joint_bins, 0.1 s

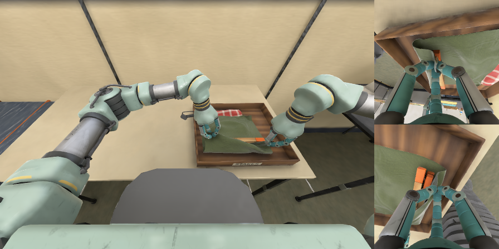R joints 102 71 -102 127 -121 105 33, 372 -343 98, 0 0 -100, -98 18 0, 0, tips 0 -8 148, 5 6 148, -6 5 148. L joints 80 8 -82 93 -117 96 75, 429 -107 77, -16 -31 -94, 91 32 -27, 3, tips 0 5 148, 9 -8 148, -9 -8 149. Torso joints 282. Base. Head 0 50. Camera 102 -3 533, 64 0 -77, 0 -100 0

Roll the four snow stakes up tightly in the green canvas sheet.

128 128 128 127 128 128 127 10 128 128 128 128 128 128 128 128 128 128 128 128 128 128 128 128 0 128 128 128 128 128 128 128 128 128 128 128 128 128 128 128
